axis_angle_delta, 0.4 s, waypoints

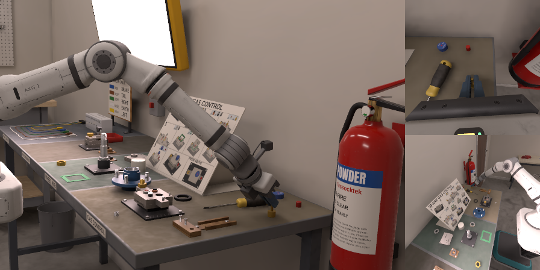R 754 -385 43, 70 11 -71, 15 -99 0, 6. Camera -104 -1396 465, 52 83 -18, 85 -52 3

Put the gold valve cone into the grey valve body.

position: -0.6 0.4 1.7; rotation: 0.04 0.04 1.00 0.3; gripper: 0.0
